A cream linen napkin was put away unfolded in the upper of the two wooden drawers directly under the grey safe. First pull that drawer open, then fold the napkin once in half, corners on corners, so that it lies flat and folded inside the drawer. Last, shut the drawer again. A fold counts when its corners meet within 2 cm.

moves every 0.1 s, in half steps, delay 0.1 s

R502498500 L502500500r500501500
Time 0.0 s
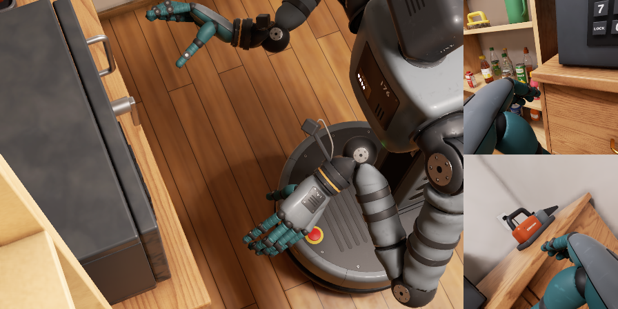C568 R472839449414509450450478584096t515488623i521606624m504606625r487607622l472604602e566827499 L518845356436576496537536586096t515512623i521394624m504394625r487393622l472396602e586841323

R501502494504498499500t500503501i500498501m500499500r500499500l500499500 L500498500498504502500
R502510486508494501500t500509502i500496501m500497500r500496500l500498501 L496496503497512504500e522500495
R503518475514490502500t500502500i500499500m500499500l500498501 L491494505493520509500t500496501i500502501m500501500r500501500l500501501e535496489
R502522467520486501500t500516503i500491502m500493500r500495500l500497502 L485492508489526511500t500488503i500506502m500504500r500502500l500502501e536488479
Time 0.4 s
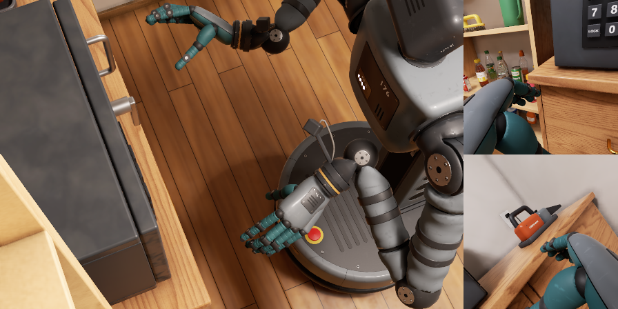C568 R472841447415511448447474581095t515494625i521602625m504605625r488604622l472603603e566827499 L517844356434575499542538583096t515512623i521394624m504394625r487394622l472396602e588841322

R501526462524484501500t500499500i500497500m500497500r500498500l500500501 L483492506487528512500t500496501i500503501m500503500e528478468
R503528459525482503500t500505501i500496501m500499500r500496500l500497502 L485490506488530514500t500501500m500501500l500499499
R503528461525482503500t500514501i500493501m500498501l500497502 L487486508490532513500m500501500r500502500l500501501
R503528461524484501500t500499500i500499500m500499500r500496500l500497502 L487486508489532511500t500501500i500498500r500501500l500498499
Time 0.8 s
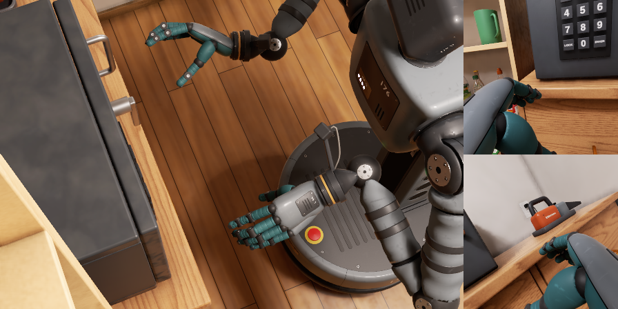C568 R472847438422519441439460568086t515499626i521598626m504601625r488599622l472600605e563828498 L513842358428569507554550568095t515507624i521399626m504397625r488396622l472397603e594837316

R501526460524484501500t500507501i500495501m500495500r500496500l500497502 L487486508490532513500r500502500l500503502
R501528460524482501500t500491498i500503499m500499500r500498500 L485486508488532514500t500489502i500503501m500503500r500503500
R501528462526482501500t500495498i500500499m500496500r500496500l500496502 L485488506488532514500t500498500i500503500l500501500
R503526461527484503500t500495498i500500499m500496500r500496500l500498501 L483488508489532511500t500491502i500507502m500503501r500503500l500503501
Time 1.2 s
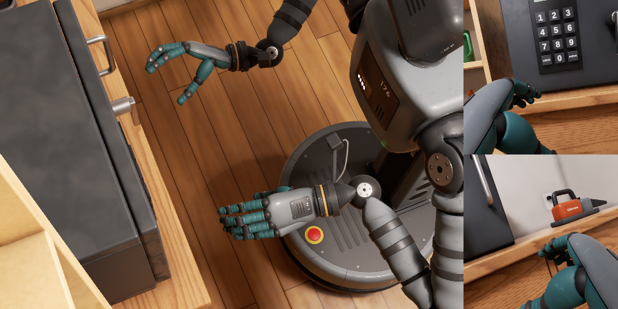C568 R472854429430530436431448551079t515502626i521594626m504598626r488596622l472595607e559830497 L509839361425563519563561548088t515502626i521399626m504399625r488399622l472399604e597828307

R503526459525484503500t500500499i500498500r500495500l500497501 L483488508489532511500t500482502i500512502m500505501
R501528460524482501500t500503500i500496500m500495500r500496500 L485486508488530514500t500502499i500497499m500502500r500502500
R501528460524482501500t500504500m500495500r500495500l500497501 L485486506488530514500t500507497m500502499r500502500l500498499
R503528459524484501500t500504500i500497500m500495500l500497501 L483486508490532513500t500511497i500490497r500502500l500498499
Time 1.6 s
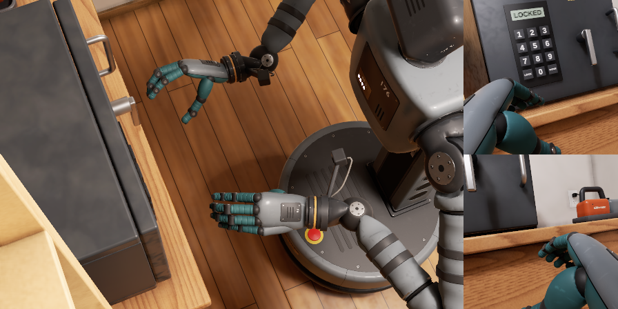C568 R473861420437542434427439531076t515501625i521591626m504592626r488590622l472591608e556832494 L505836363425559531566570526075t515496626i521409628m504403626r488402622l473405607e598820302

R503526459524484501500t500508500i500497500m500495500r500496500l500496501 L483488508490532513500t500503499i500494498m500502500r500502500l500499499
R501526462524482501500t500504500i500496500m500495500r500497500l500496500 L483488508487532512500i500496498r500502500l499499500
R501528460524482501500t500503500m500495500r500495500l500496500 L483486508487532512500t500498500i500500498m500502500r500502500l499499500
R501528460525484503500t500503500i500496500m500495500l500497500 L483486510490532513500t500488501i500497499m500503500
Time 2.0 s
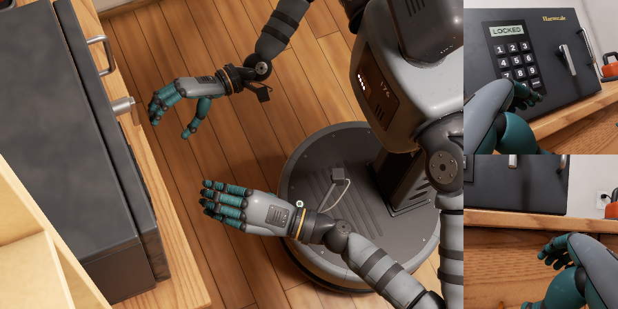C568 R473868411445554436425434509064t515507625i521587626m504586626r488585622l472586609e552834492 L501833365429555544563578503082t515502625i521405627m504405625r488404621l473406607e598815300

R503524461523484503500m500495500r500495500l500496500 L485486510492530513500t500498500i500494498r500502500l500501500e486506502
R502522467520486501500t500503500i500497500m500495500 L485490508491526509500i500499499l500501500e475494497
R502520469518488500500t500504500i500496500m500495500r500496500l500496500 L485492506491522509500t500503499m500502500r500503500l500501501
R502522467520488501500r500497500 L485490508491524509500i500504500r500502500
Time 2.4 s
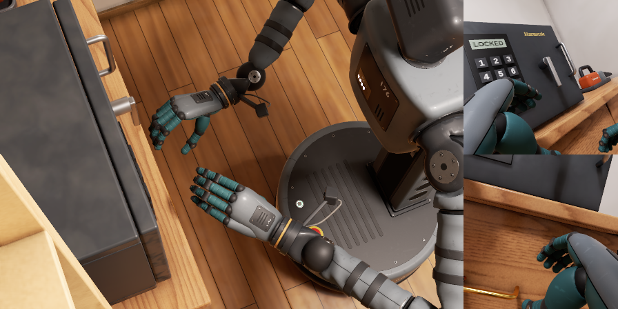C568 R473874403451563440426433490056t515510625i521583626m504579626r488580622l472581609e549837488 L497831367435554554555582485078t515498625i521402626m504408625r488406621l472406607e594815299

R502524466520486501500t500504500i500496500m500497500r500497500l500497500 L485488510489528511500t500499500i500504500r500502500
R500520470518488502500t500504500i500495500 L489488508491524509500t500499500i500504500
R501514478512490500500t500504500i500495500 L493492507493518505500i500504500
R503506490506494501500i500498499m500498499 L499496504496510503500t500494500i500501500m500502500
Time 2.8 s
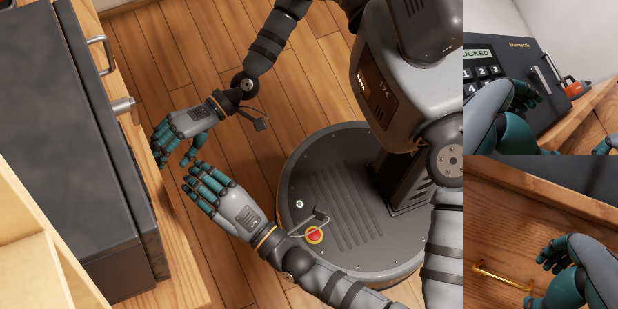C568 R474879396456571445429435473047t515515625i521578626m504576626r488576622l472578609e545839483 L494829368442553561545584470074t515497624i521408626m504409625r488409621l472407608e584806296

Rt501514498i500493499m500496499 Lt500499500i500501500m500501500
Rt500502500i500498500m500499500 Lt500501500
Ri500500501m500501500 Lm500499500
R502500500i500503500
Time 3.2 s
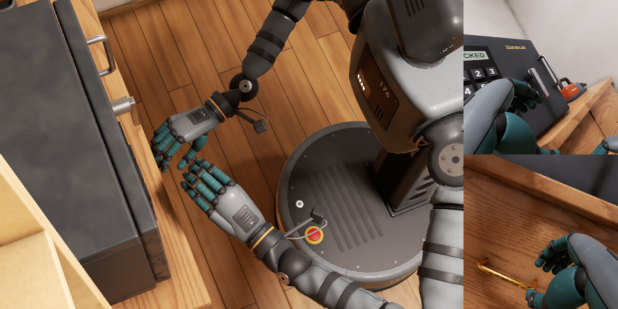C568 R474879395457572445430435471036t515522624i521573625m504574625r488576622l472578609e544840483 L494829369443554563544584467072t515496624i521409626m504410625r488409621l472407608e582803296

Rm500501500
hold
L502498502
hold
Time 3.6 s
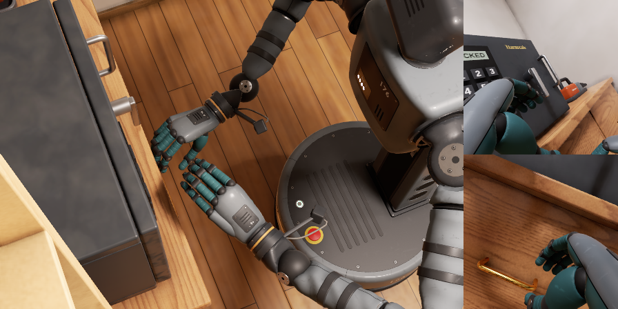C568 R474879395457572445430435471041t515519625i521575625m504575625r488576622l472578609e545840483 L494829369443554562544584467073t515497624i521409626m504409625r488409621l472407608e582804296

hold
R502508482t500501499i500499500m500499500r500498500l500498500
R503518459t500507499i500498500r500496500l500496500
R503528443t502520496i500491499m500495499
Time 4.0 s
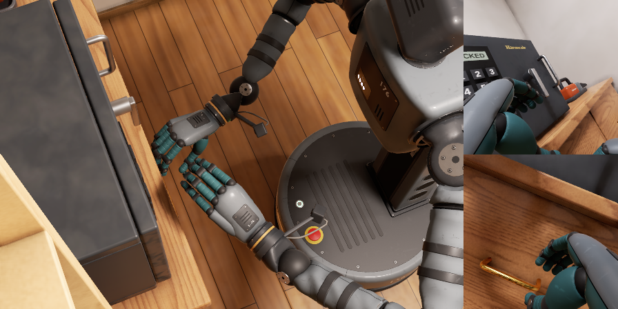C568 R474881392457572445429435471040t515520624i521575625m504574625r488575622l472577609e544841481 L494829369443554562544584467073t515497624i521409626m504409625r488409621l472407608e582804296

R500532439t500503500i500496500m500496500r500496500l500496500
R494530452t500498501i500497500m500496500r500497500l500497500
R488524471t500502500i500498500m500499500r500496500l500497500
R490518485t500498501i500499501m500499501r500498500
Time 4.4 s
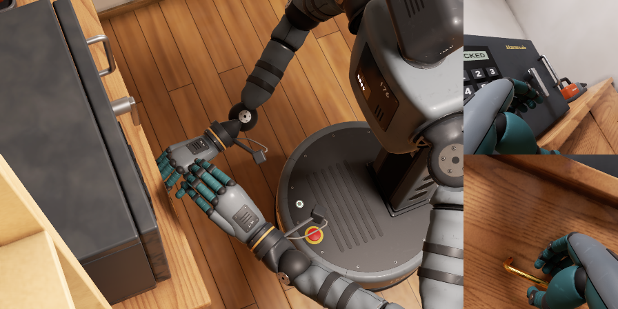C568 R473887381457572445430435471028t515526624i521570625m504570625r488570622l472572609e543846469 L494829369443554562544584468073t515497624i521409626m504409625r488409621l472407608e582804296

R493512491t500504499i500498500m500499500r500497500l500497500
R496506497t501516496i500491498m500494499
R496500499t500500501i500497500m500497500
Rt501508498i500494499m500497500
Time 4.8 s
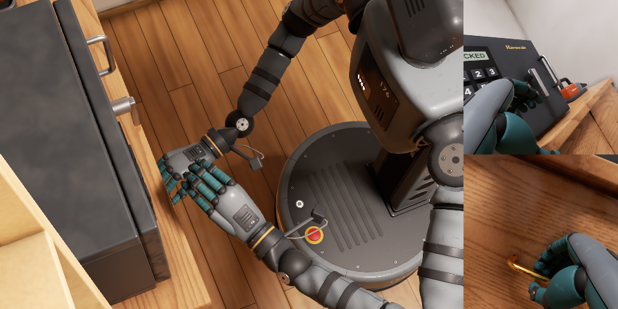C568 R471890379456572445430435471013t516537622i521563624m504566624r488567622l472569609e542847466 L494829369443554562544584467073t515497624i521409626m504409625r488409621l472407608e582804296

Rt499490502i500503501m500501501
Rt499493501
Rt499498502i500498501m500496501r500496500l500495500
hold
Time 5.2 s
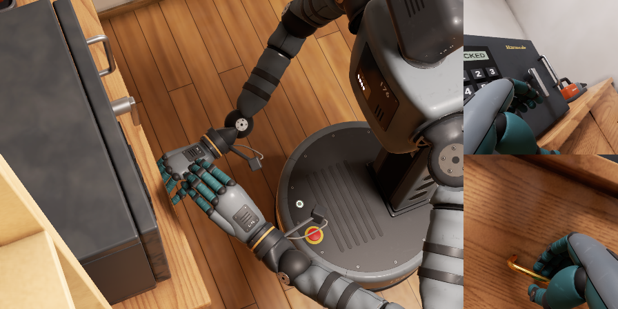C568 R471890379457572445430435471020t515529624i521565625m504565625r488566621l472569609e541847465 L494829369443554562544584468073t515497624i521409626m504409625r488409621l472407608e582804296

Ri500495500m500495500r500495500l501494500
Rt500505500i500494500m500494500r500495500l501494500
Rt500505500i500495500m500494500r500495500l500494500
Rt500505500i500494500m500494500r500495500l500495500
